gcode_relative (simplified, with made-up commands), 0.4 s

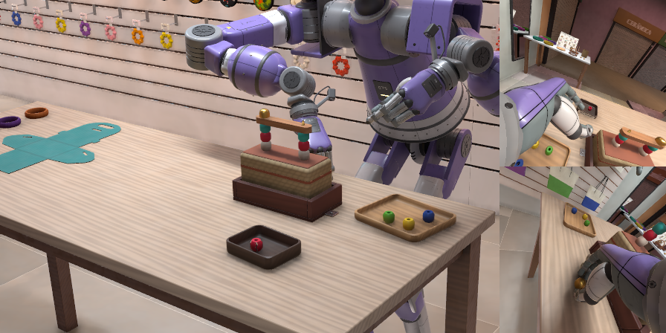R 417 59 17, -1 0 -100, 60 80 0, 28, tips 15 26 124, 24 69 125, 6 69 125, -10 40 65. L 512 261 226, 30 -76 -57, -93 -37 0, 22, tips 15 -21 124, 15 -73 125, 6 -43 74, -10 -40 66. Base. Camera 1856 1077 736, -71 -60 -36, -63 77 -5

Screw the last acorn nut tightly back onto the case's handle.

T1 G91 G1 X0.8 Y-0.2 Z-1.2 A0.0 B0.0 C0.0 S17.3
T1 M100 (thumb) 0.0 8.8 0.5
T1 M100 (index) -0.4 -8.1 0.3
T1 M100 (middle) 0.0 -9.2 0.0
T1 M100 (ring) 0.0 0.8 0.6
